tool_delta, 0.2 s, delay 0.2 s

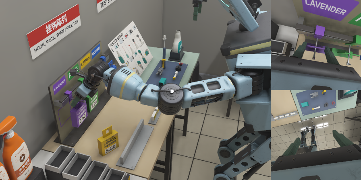R 327 552 1581, 0 100 0, 34 0 94, 110. L -271 764 1092, -55 81 21, 35 0 94, 62. Base. Camera 997, -1 55 84, 100 2 0

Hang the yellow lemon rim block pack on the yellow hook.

R500500500 L444488477490499514508 B500500500
